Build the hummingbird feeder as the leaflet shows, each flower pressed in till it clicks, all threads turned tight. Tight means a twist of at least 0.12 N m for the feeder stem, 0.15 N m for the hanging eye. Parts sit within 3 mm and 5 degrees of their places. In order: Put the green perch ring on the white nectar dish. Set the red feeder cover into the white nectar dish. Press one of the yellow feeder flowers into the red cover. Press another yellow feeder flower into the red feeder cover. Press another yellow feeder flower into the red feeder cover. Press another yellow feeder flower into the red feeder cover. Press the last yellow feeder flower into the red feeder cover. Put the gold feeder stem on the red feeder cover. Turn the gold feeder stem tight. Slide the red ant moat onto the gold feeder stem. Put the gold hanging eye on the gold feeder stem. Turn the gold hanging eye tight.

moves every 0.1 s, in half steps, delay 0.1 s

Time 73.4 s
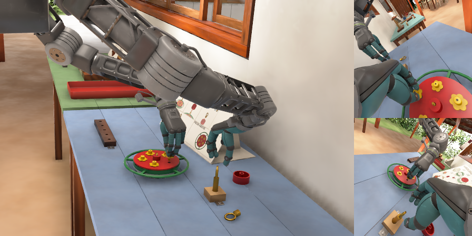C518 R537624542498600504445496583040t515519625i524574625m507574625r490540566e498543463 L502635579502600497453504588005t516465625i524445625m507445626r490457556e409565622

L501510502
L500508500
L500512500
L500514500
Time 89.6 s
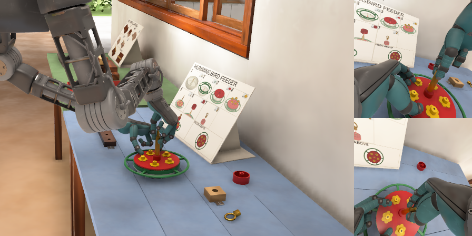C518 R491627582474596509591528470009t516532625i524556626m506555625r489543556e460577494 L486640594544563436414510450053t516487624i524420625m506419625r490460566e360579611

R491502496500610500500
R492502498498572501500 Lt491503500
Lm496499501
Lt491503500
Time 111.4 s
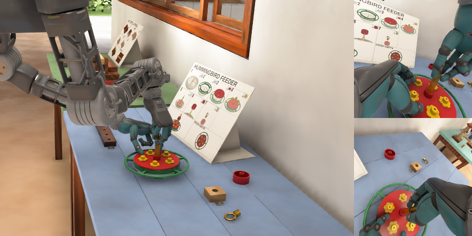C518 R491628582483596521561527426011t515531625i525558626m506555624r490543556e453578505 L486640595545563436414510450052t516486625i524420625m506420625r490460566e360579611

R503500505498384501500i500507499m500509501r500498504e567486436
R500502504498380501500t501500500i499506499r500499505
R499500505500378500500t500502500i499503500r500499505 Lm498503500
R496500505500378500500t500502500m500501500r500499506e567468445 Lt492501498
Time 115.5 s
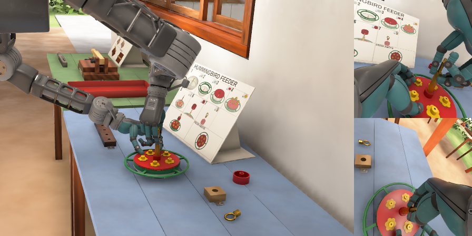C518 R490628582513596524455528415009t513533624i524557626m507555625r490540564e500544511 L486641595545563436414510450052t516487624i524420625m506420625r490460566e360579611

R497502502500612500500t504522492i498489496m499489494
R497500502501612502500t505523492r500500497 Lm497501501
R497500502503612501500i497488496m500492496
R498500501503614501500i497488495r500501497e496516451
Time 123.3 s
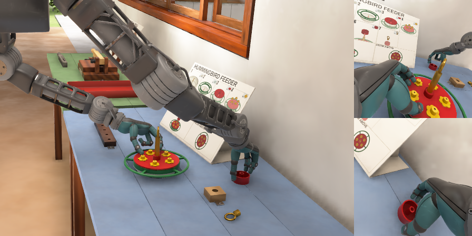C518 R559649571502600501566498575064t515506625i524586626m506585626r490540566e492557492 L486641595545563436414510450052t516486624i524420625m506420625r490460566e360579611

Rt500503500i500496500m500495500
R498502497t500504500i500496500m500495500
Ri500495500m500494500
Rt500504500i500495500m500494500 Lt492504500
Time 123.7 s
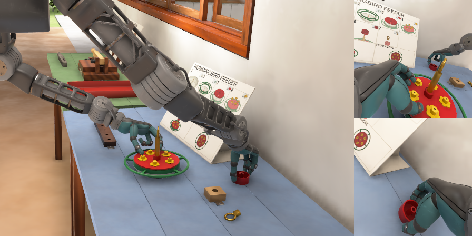C518 R559650571502600501566498575056t515509625i524581626m506579626r490540566e492557493 L486641595545563436414510450052t516486624i524420625m506420625r490460566e360579611

Rt500504500i500495500m500494500
Rt500499500i500494500m500500499
Ri500494500
Rt500503499i500499499m500497499
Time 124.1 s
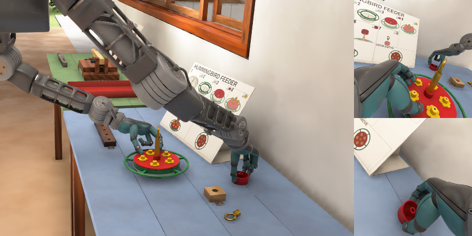C518 R559650571502600501566498575050t515510625i524575626m506575626r490540566e492557493 L486640595544563436414510450052t516486625i524420625m506420625r490460566e360579611

R496500498t500509499i500499499m500495499r500501499
R492488498500498500500t501514499i499497499m500493499r500500497 Lt492504499
R481474500t501513499i499495499
R460460503500494500500t501513499i499494499m500493498r500500497
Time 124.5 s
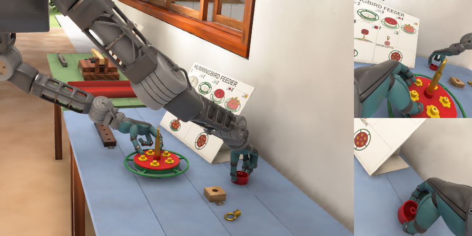C518 R559650571502600501566498575048t515511624i524575625m506574625r490540565e492557492 L486640595544563436414510450052t516486625i524420625m506420625r490460566e360579611

R437452508498492501500m500492498r500500497
R418444512498490501500r500500497
R412440513501490502500t500513499r500500497
R409440513501490502500
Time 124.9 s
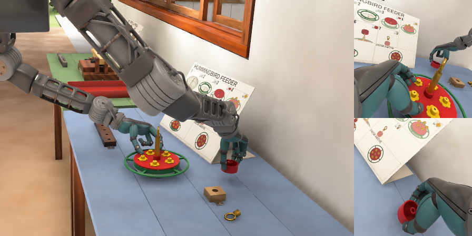C518 R548640573502600501562498578048t516511624i523574625m506573625r490540561e491558481 L486641595545563436414510450052t516487624i524420625m506420625r490460566e360579611

R409440513501492502500r500501497
R411440514500492500500e496494467
R411440514498490501500
R409442513498490501500r500501499
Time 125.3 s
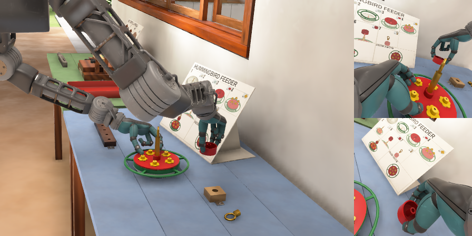C518 R530627576502600502558498582048t515511624i523574625m506573625r490541558e489557471 L486641595545563436414510450052t516487624i524420625m506420625r490460566e360579611

R408442514499490503500
R408442514501490502500
R409444515500490500500r500501499 Lt493504500
R403464514498490501500
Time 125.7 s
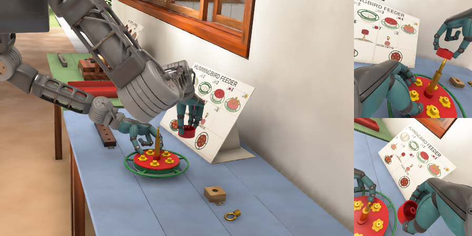C518 R512614579501600502552498586048t515511624i523574625m506573625r490542557e488557468 L486641595545563436414510450052t516487624i524420625m506420625r490460566e360579611

R402484515499492503500
R423498512501492502500 Lm497499501
R450504507500494500500
R475504501
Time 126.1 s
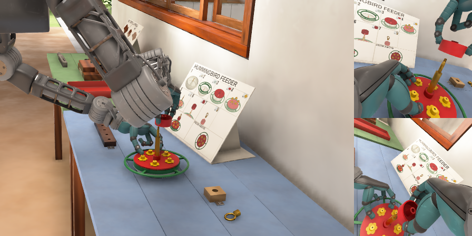C518 R494609583501600502546498589048t515511624i523574625m506573625r490543556e484560469 L486641595545563436414510450052t516486624i524420625m506419625r490460566e360579611

R487502501
hold
hold
hold
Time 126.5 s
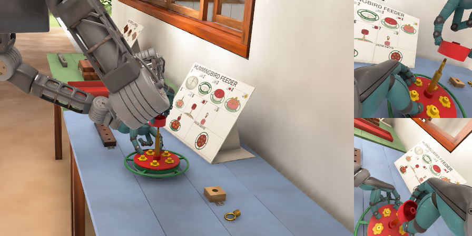C518 R490610583501600501545498589048t515511624i523574625m506573625r490543556e483561469 L486641595545563436414510450052t516486624i524420625m506419625r490460566e360579611

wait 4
R500504500498500497500
R502508503496500493500 Lt493505499
R499508503
R498506501498500497500
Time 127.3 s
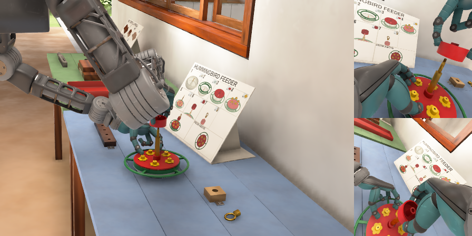C518 R491610584503600500545498589048t515511624i523574625m506573625r490543556e483561470 L486641595545563436414510450052t516486624i524420625m506419625r490460566e360579611

R496508498
R497508499 L489524493
R499512498 Lt493504500
R499514498
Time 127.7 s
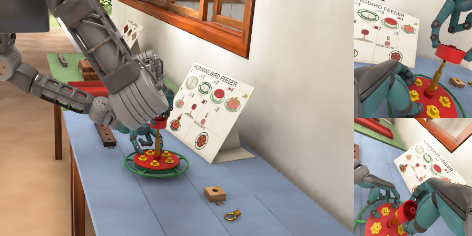C518 R491612584505600499545498589048t515511624i523574625m506573625r490543556e483562471 L486641595545563436414510450052t516487624i524420625m506420625r490460566e360579611

Lm498500502
R496504498t499513499i500495500
hold
hold
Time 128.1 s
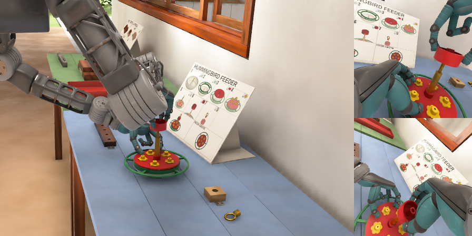C518 R491614584505600499545498589048t515511624i524574625m506573625r490543556e482562471 L486641595545563437414510450052t516487624i524420625m507420625r490460566e360579611

R498508497501500502500 Lt492503500m497499501
R499516498
R499526498
R497532499
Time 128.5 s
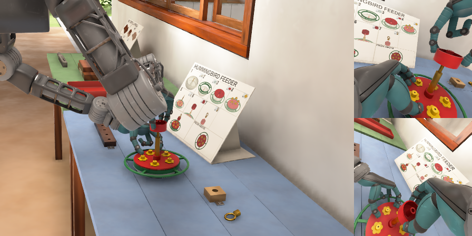C518 R491615584504600500545498589048t514511624i524574626m506573625r490543556e482563471 L486641595545563437414510450052t516487624i524420625m507420625r490460566e360579611

R496530498 Lm496499501
R498524497502500499500
R499514498
R498512497
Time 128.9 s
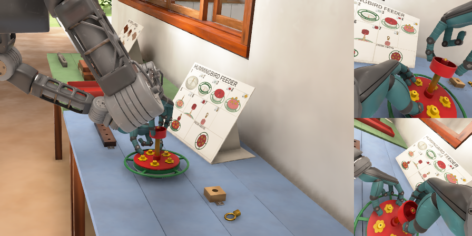C518 R491620584505600500545498589048t514511624i524574626m506574625r490543556e480564471 L486641595545563436414510450052t516487624i524420625m507420625r490460566e360579611

hold
Rt502513499m500492498
hold
hold
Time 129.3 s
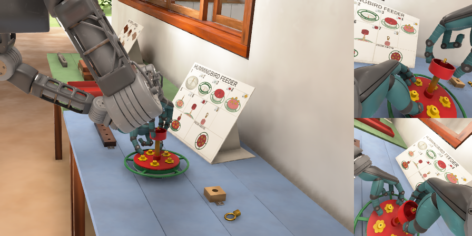C518 R491621584505600501545497589048t514511624i524574626m506574625r490543556e480564471 L486641595545563436414510450052t516487624i524420625m506420625r490460566e360579611

R498502497t500506500i500497500m500496499 Lt492503500
R499498498t499500500i500499500m499500500
R499490498t499498500i500502500m500502500e509494499
R498478497t500496500i500505500m500504500e511492498 Lm496499501
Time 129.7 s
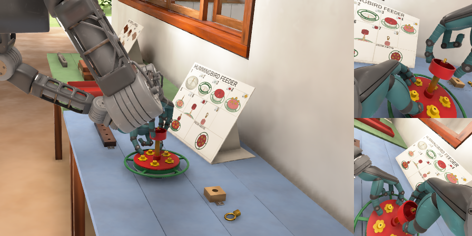C518 R491621584505600501545497589050t515510624i524574626m506574625r490543556e480564471 L486641595545563436414510450052t516486625i524420625m506420625r490460566e360579611

R498458497t500493500i500513500m501512500r500499502e512490497 Lt491504499m496499501
R496446498t500495500i500510500r500499505e512488497
R499450498t500501500m500507500r500499505e513488499
R499462498r500499506e512492500
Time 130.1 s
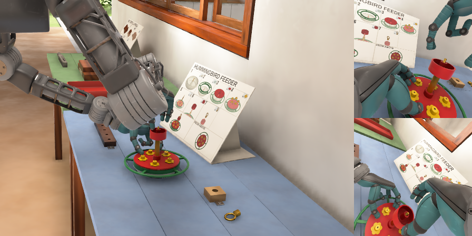C518 R491614584505600501545497589066t514504624i524585626m506584625r490542558e482562470 L486641595545563436414510450052t516486624i524420625m506419625r490460566e360579612

R497478499t501503500r500499505 Lt492504500
R497488499r500499504
hold
Rr500500501
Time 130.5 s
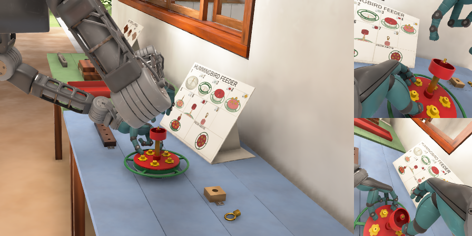C518 R491608584505600501545497589064t515507624i524586626m506586625r490540565e484561470 L486640595545563436414510450052t516486625i524420625m506420625r490460566e360579611

Rr500500501
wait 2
Rt500498500i499503500m500495499
Rt500492500i496509500m499478490 Lm497498501
Rt500486500i494515499m499465472 Lt492505499
Rt500484499i493515498m500466460
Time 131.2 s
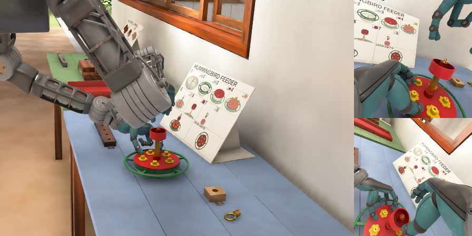C518 R491608584505600501545497589064t515505624i523590626m506577623r490540566e484561471 L486640595544563436414510450052t516486625i524420625m506420625r490460566e360579611

Rt500488498i495510498m501481462
hold
hold
Rm500500497
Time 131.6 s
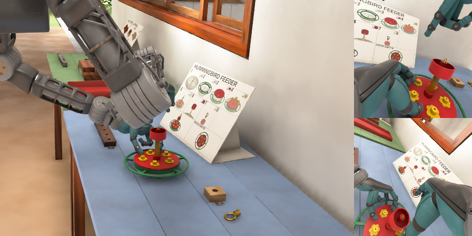C518 R491608584505600501545497589071t515488623i516606624m506544578r490540566e484561470 L486641595545563436414510450052t516487624i524420625m506420625r490460566e360579611

R502502492502504499500t500511502i499495502
R517510466512524500500t500518502i499489502
R534522437523544503500t500516501i500489501
R544532415528556504500t500511500i500488500
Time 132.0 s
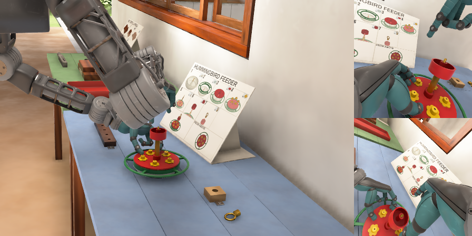C518 R493608582505600504551494586060t515497625i515600625m506544575r490540566e483561468 L486641595545563436414510450052t516487624i524420625m506420625r490460566e360579611

R548536413529558501500t500511500i500490500 Lt492504500
R547540415531558500500t500514500i500488500
R547542415531558500500t500512500i500488500e431500444 Lm497498502
R546544414529558501500t500503500i500489500e431502455
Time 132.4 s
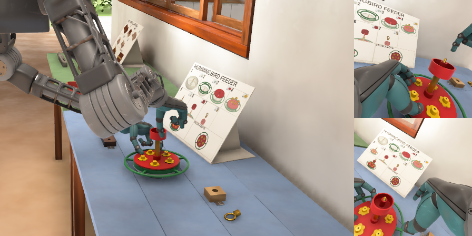C518 R503615566508597521580481557036t515513625i515585626m506544575r490540566e470561451 L486641595545563436414510450052t516486624i524420625m506419625r490460566e360579611

R547544415529558501500t500501500i500495500
R544544418530558503500t500501500i500496500
R545544416530560503500t500500499
R545544416529560501500t500505499i500492499m500500498r500500499e426520505
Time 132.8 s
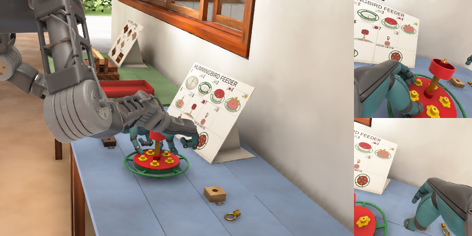C518 R513623550518592536595475516026t515518625i515576626m506544574r490540566e455562444 L486640595545563436414510450052t516487625i524420625m506420625r490460566e360579611

R544544418529560501500t500503500i500497500m501500500r500500499e434522514
R544544418529558501500t500507499i500494499m500500499e441524522
R545544419530558503500t500499500i500503500m500500501r500500501e446526530 Lm498498501
R545544419529560501500r500500501e456526539
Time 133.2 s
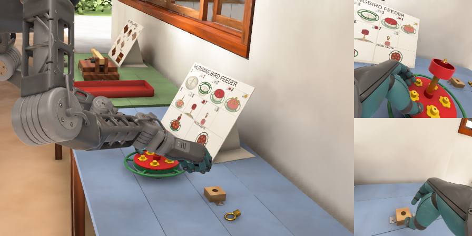C518 R522631535532585543594477476021t515522624i515571625m506544573r490540565e441566446 L486640595545563436414510450052t516487625i524420625m506420625r490460566e360579611

R545544419529560501500 Lt492505499
R544544422529560501500 Lm497498501
R542542426527556502500
R527536448523546503500
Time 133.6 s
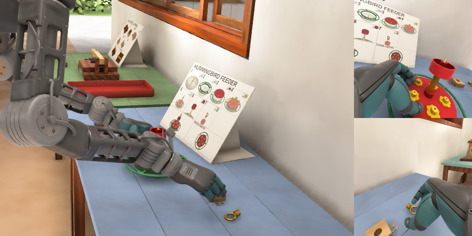C518 R532639519549576543576487437023t515521624i515573625m506544574r490540566e434571454 L486641595545563436414510450052t516486624i524420625m507419625r490460566e360579611

R515528470515534502500e500516535
R504518488510520501500
R501510495504510500500
hold
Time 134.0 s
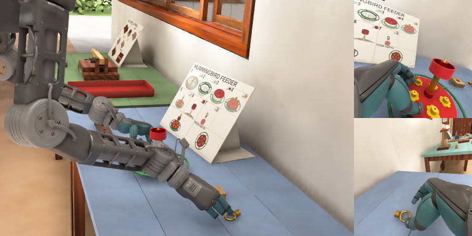C518 R538646510560571537553499415023t515521624i515574625m506544574r490540566e433574461 L486641595545563436414510450052t516487624i524420625m507420625r490460566e360579611

R497502499500502500500 Lm496498502
hold
Lt491504500
R501502497t500504500i499496500
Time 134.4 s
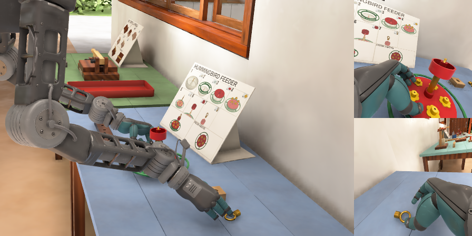C518 R538646510561570537552500414023t515521624i515574625m506544574r490540566e433575462 L486641595545563437414510450052t516487624i524420625m507420625r490460566e360579611

R514512508498498501500
R528522518498496501500t500504500i500496500
R534528526500494500500t500503500i500495500 Lm496498501
R532528523500494500500t500503500
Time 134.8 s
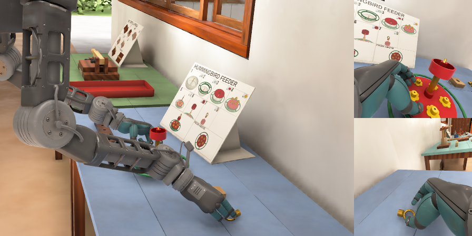C518 R542649512560571537553500415017t515525624i515570625m506544574r490540566e435576465 L486641595545563436414510450052t516487624i524420625m506420626r490460566e360579611

R522522513t500503500i500496500
R511514507t500503500i500495500
Rt500503500
R497504499t499503500i500495500
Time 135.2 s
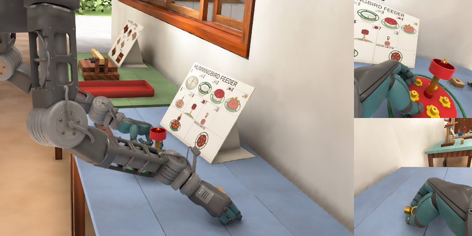C518 R546653515559570539555500416011t516528624i515564625m506544574r490540566e441577470 L486640595545563436414510450052t516486624i524420625m506420625r490460566e360579611

Rt499498500i500495500
Ri500495500
R496504498i501494500
Ri501494500
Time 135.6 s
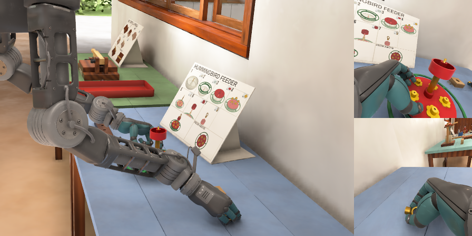C518 R546653515559570539555499416009t516528624i515560626m506544574r490540566e441577470 L486640595545563436414510450052t516487624i524420625m506420625r490460566e360579612

Rt500502500i501496499
Rt500507499i501493497m500500498r500500498
Rt500509498i501493496m500500497r500500497 Lm497498501
R496502498t499510498i501492497m500500497
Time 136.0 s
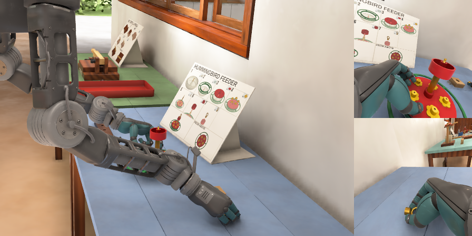C518 R546653515559571539555500416008t516528624i516557626m506544574r490540566e441577470 L486640595545563436414510450052t516486624i524420625m506420625r490460566e360579612

R496492498t499509498m500500497r500500497
R498482497t499507499i501494499m500500497r500500497
R499468498t500504499i500496499m500500497
R499458498m500500497r500501498e496494479 Lt492505499
